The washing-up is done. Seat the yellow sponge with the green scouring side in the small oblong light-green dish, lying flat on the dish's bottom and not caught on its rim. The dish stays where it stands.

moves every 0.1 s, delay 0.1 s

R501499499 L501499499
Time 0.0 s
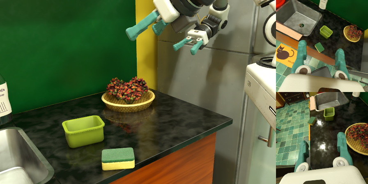C519 R538544490429546446438497578072e574462464 L503516387435559548560500580072e592464311

R497502494
R491506485500501500500
R484511474500503499500
R479516465501505499500
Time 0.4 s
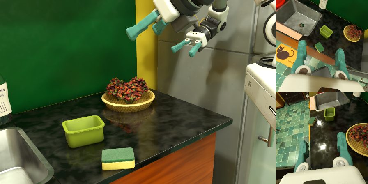C519 R536546486429546447439497579072e574462463 L503515387435559548559500580072e592465311

R476519460501505499500
R474519461501506499500
R471520463501507498500
R469521465501507498500
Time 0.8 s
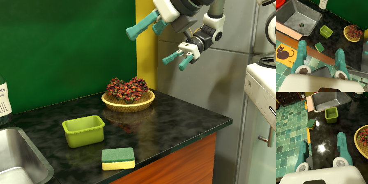C519 R525554469426548453445497584072e573461457 L503515387435559548559500580072e592464311

R469521466501507498500
R469520466501508498500
R472520465500509498500
R475521462500509498500
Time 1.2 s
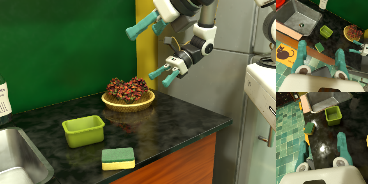C519 R511563454423550461454498589072e566463452 L503515387435559548559500580072e592464311

R479521459501509498500
R484521457501509498500e479514463
R486523456501510498500e479518450
R485524457501510498500e484521444
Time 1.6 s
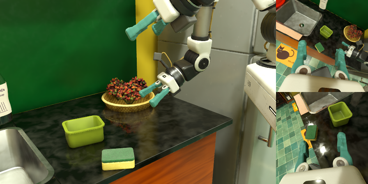C519 R502574435420553473467499594072e555470435 L503515387435559548559500580072e592464311

R483525460500510498500e489524442
R481526463500510498500e495528441
R481527467500510498500e499531445
R484525472500509498500e503529453
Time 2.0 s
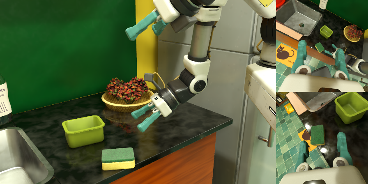C519 R496584420419556482479500598072e553478417 L503516386435559548559500580072e592464311

R489520479500507499500e505525463
R493515487501505500500e506521472
R496509494e505514482
R498503498500501500500
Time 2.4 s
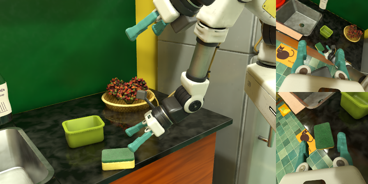C519 R491593412419557490487500599072e555489402 L503516386435559548559500580072e592464311

L501499502
R501499501
hold
hold
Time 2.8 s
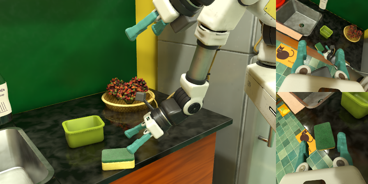C519 R491593412419558490488500599072e555490400 L502516387435559548559500580072e592464311

hold
R502498501
hold
R501498501
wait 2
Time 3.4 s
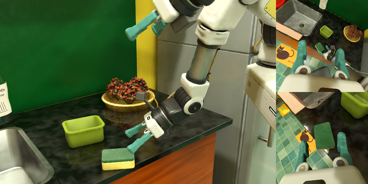C519 R491593412419557490488500599072e556490400 L502516387435559548559500580072e592464311

R499506501e500510493
R497513501e500519487
R498517500e497521490
R500517500
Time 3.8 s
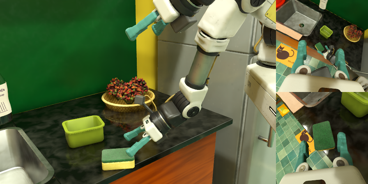C519 R490597412419557490487500599072e555496396 L502515386435559548559500580072e592464311

R501514501
R502509501
R502504501
hold
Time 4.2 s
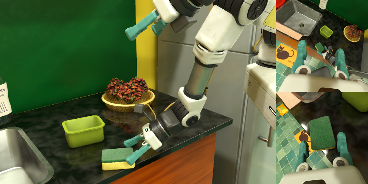C519 R490602412419557490488500599072e554500396 L502516386435559548559500580072e592464311

hold
R501499500500500500470
hold
hold
hold
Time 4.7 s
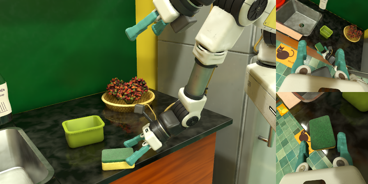C519 R490602412419557490488500599058e554500396 L502516386435559548559500580072e592464311

hold
R501500501500500500497
hold
hold
